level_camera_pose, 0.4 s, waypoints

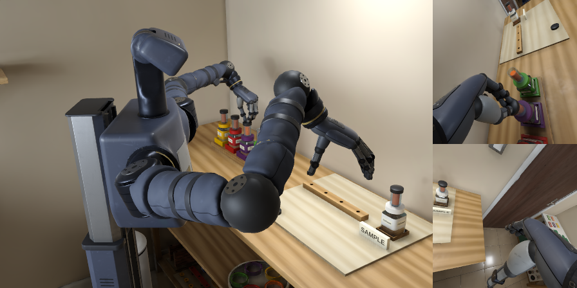R 244 469 932, 0 100 0, 100 0 -9, 96, tips 15 -12 123, 21 106 124, 4 106 125, -13 107 122, -28 104 102. L 91 664 1840, 0 100 0, -82 0 57, 4, tips 15 -37 124, 24 -57 126, 6 -56 126, -10 -40 66, -21 -39 60. Base. Camera 857, -2 39 92, 100 5 0
R561617483500600500600500491096t500500500i500500500m500500500r500500500l500500500 L523666710500600500418500557004t500500500i500500500m500500500r500500500l500500500 B500500500

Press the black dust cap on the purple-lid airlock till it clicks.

L523665710500600500418500557003t500501500i500499501m500499500
